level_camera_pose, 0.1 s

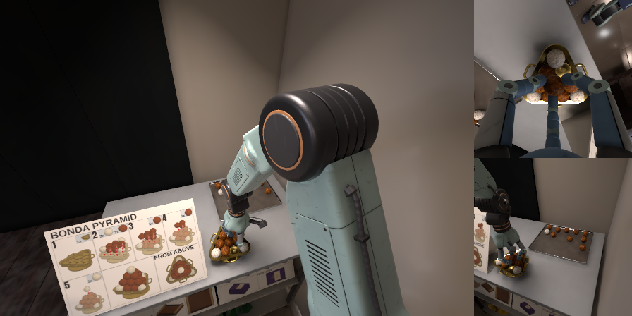R 1 637 376, 1 100 0, -74 1 -67, 29, tips 0 -21 146, 21 12 146, -19 11 146. Base. Camera 739, 0 59 81, 100 0 0
R500659344501600500426501433029t500500500i500500500m500500500 B500500500

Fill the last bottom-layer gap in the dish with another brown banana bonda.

R498663339501600499425500433014t500504499i495496498m503498499
